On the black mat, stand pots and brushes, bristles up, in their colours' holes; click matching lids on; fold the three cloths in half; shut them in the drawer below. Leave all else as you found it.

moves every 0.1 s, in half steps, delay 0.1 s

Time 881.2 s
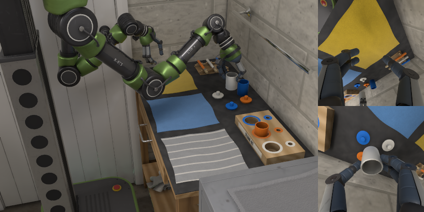C532 R569675588513598515426500567040t500471645i512528647m488529647e483659552 L490678655533594508555474579054t500536646i512465646m488465646e391679625

R526492381
R526490381
R526490383
R526490383
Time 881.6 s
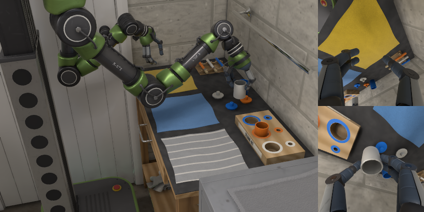C532 R573674570512598514426500567040t500471645i512528647m488529647e484661545 L490678655533594508555474579054t500536646i512465646m488465646e391679625

R526490383
R527492384
R528490382
R526492381
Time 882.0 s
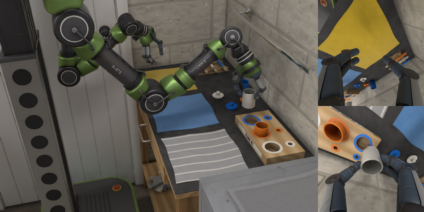C532 R578672550512598514426500567040t500471645i512528647m488529647e486661536 L490678655533594508555474579054t500536646i512465646m488465646e391679625

R526492383
R526494383
R527496384
R527498384
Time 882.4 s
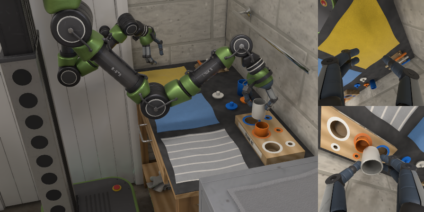C532 R584671528512598514426500567040t500471645i512528647m488529647e490660525 L490678655533594508555474579054t500536646i512465646m488465646e391679625

R527500384
R526506387
R520528411
R511550442
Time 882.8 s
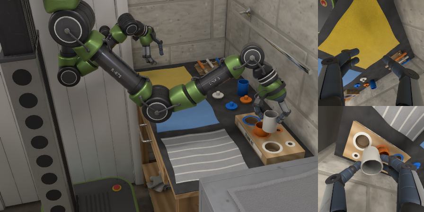C532 R589673509512598514426499567040t500471645i512528647m488529647e492658517 L490678655533594508555474579054t500536646i512465646m488465646e391679625

R504560469
R501552487
R500532496
hold
